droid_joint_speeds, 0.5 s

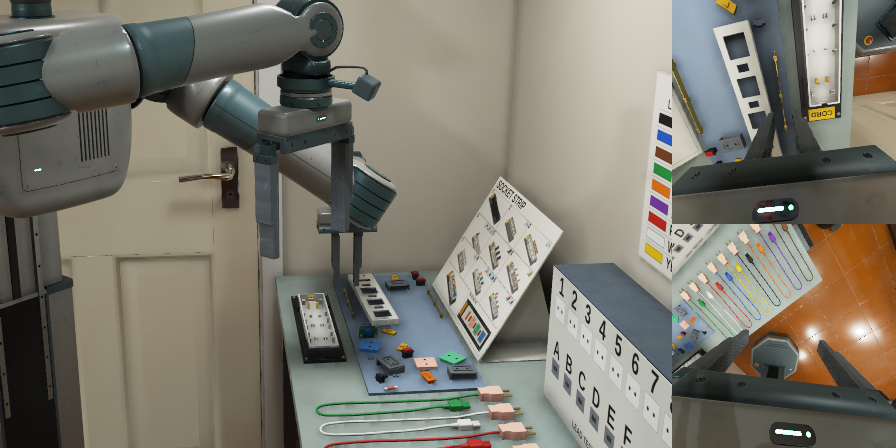R joints 100 16 -87 86 -81 97 -108, 625 -15 435, 0 0 -100, 0 -100 0, 128. L joints 55 24 118 104 -56 -88 -2, 152 690 54, 0 0 -100, -71 -71 0, 32. Torso joints 821. Base. Camera 1361 -894 803, -59 75 -30, 79 62 1

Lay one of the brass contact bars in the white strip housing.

[0.00, 0.00, 0.00, 0.00, 0.00, 0.00, 0.00, 0.00, -0.05, -0.01, 0.06, -0.08, 0.05, 0.06, 0.03, 0.91, 0.000, 0.000, 0.000, 0.000]
